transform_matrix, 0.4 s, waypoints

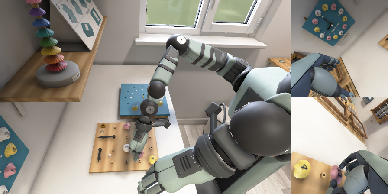R 538 -14 63, 0 0 -100, 57 82 0, 18, tips 14 17 91, 14 59 92, 5 37 56, -8 35 50. L 527 195 334, 0 0 -100, -100 0 0, 81, tips 13 10 103, 18 -89 104, 3 -89 105, -11 -90 102. Base. Camera 615 303 672, -19 -72 -67, -98 19 7
right matrix: -0.823 0.569 0.002 0.538 0.569 0.823 -0.002 -0.014 -0.002 -0.001 -1.000 0.063; gripper: 0.018; thumb: 0.014 0.017 0.091; index: 0.014 0.059 0.092; middle: 0.005 0.037 0.056; ring: -0.008 0.035 0.050
left matrix: 0.000 -1.000 -0.002 0.527 -1.000 0.000 0.000 0.195 0.000 0.002 -1.000 0.334; gripper: 0.081; thumb: 0.013 0.010 0.103; index: 0.018 -0.089 0.104; middle: 0.003 -0.089 0.105; ring: -0.011 -0.090 0.102
base: 0.000 0.000 0.000

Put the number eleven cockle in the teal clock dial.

right matrix: -0.796 0.605 0.003 0.543 0.605 0.796 0.000 -0.165 -0.002 0.001 -1.000 0.083; gripper: 0.003; thumb: 0.014 0.020 0.089; index: 0.014 0.053 0.090
left matrix: 0.000 -1.000 -0.003 0.527 -1.000 0.000 0.000 0.194 0.000 0.003 -1.000 0.334
